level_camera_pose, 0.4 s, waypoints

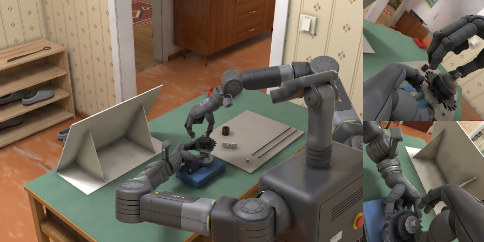R 67 834 1392, 0 100 -1, -100 0 4, 36, tips 10 22 124, 24 74 126, 7 73 126, -10 40 66, -22 39 60. L 77 902 1376, 95 15 26, 26 0 -97, 34, tips 15 -23 124, 24 -72 125, 6 -72 125, -10 -43 56, -22 -42 51. Base. Camera 991, 0 49 87, 100 0 0
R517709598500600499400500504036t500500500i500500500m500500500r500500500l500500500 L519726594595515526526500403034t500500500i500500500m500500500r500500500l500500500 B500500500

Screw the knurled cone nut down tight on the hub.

R521708593500600499401500490034t508501501i500498500m499499500r500501500 L519725594595515526526500403019t506463485i498521494m499516494l501500500
